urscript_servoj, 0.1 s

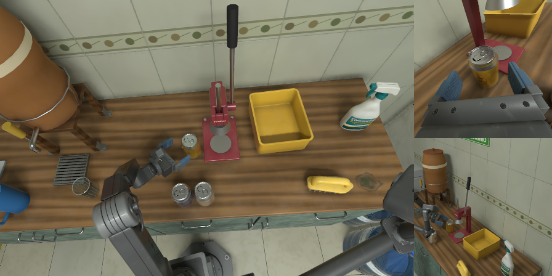R joints -11 33 111 84 -67 -38, 452 -86 987, 48 -83 -26, -87 -50 0, 91. Camera 62 -164 1809, 45 -4 -89, -24 -97 -7
servoj([-0.1947, 0.5677, 1.9372, 1.4661, -1.1620, -0.6581])
rq_move(8)

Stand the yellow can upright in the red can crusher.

servoj([-0.1549, 0.5900, 1.9132, 1.4336, -1.1384, -0.6571])
rq_move(19)
